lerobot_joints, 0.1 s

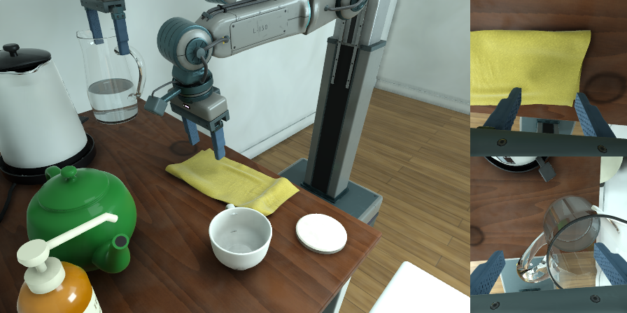R joints 33 -2 78 -2 -111 0, 657 -221 197, 0 0 -100, 0 -100 0, 110. L joints 36 -14 47 -8 -93 11, 637 79 52, -18 -2 -98, 3 -100 1, 66. Torso joints 931. Camera 982 500 392, -59 -58 -56, -71 71 1
{"right_j1.pos": 32.9, "right_j2.pos": -2.3, "right_j3.pos": 78.1, "right_j4.pos": -2.1, "right_j5.pos": -111.0, "right_j6.pos": 0.4, "right_grip.pos": 100, "left_j1.pos": 35.7, "left_j2.pos": -13.5, "left_j3.pos": 47.2, "left_j4.pos": -8.3, "left_j5.pos": -93.4, "left_j6.pos": 10.9, "left_grip.pos": 60, "t1.pos": 931.0}

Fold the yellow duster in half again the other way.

{"right_j1.pos": 33.0, "right_j2.pos": -2.3, "right_j3.pos": 78.0, "right_j4.pos": -2.2, "right_j5.pos": -110.9, "right_j6.pos": 0.4, "right_grip.pos": 100, "left_j1.pos": 35.6, "left_j2.pos": -15.0, "left_j3.pos": 46.8, "left_j4.pos": -10.2, "left_j5.pos": -92.1, "left_j6.pos": 11.9, "left_grip.pos": 60, "t1.pos": 931.0}
